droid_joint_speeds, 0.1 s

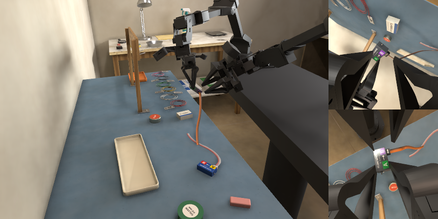R joints 47 42 51 12 84 50, 407 -34 126, -12 18 -98, 8 98 17, 24. L joints 76 36 85 -75 60 128, 361 -16 118, 89 -9 -45, -3 97 -25, 40. Camera 564 725 418, -7 -89 -45, -99 10 -4

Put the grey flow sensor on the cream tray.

[0.00, 0.00, -0.03, -0.01, 0.08, -0.06, 0.79, 0.04, 0.26, -0.43, 0.04, 0.33, -0.79, 0.40]
